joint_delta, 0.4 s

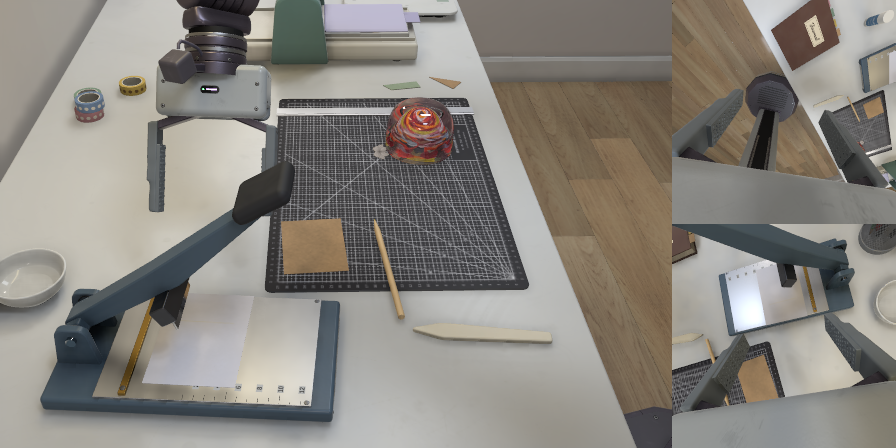R joints 27 76 -23 78 -68 12 43, 490 -513 869, 43 37 -82, 65 -76 1, 103. L joints 152 -5 -137 102 -26 51 -160, 446 -16 1117, 0 0 -100, 0 -100 0, 104. Torso joints 696. Camera 856 13 1325, -57 -55 -61, -69 72 0

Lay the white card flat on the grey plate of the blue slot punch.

done
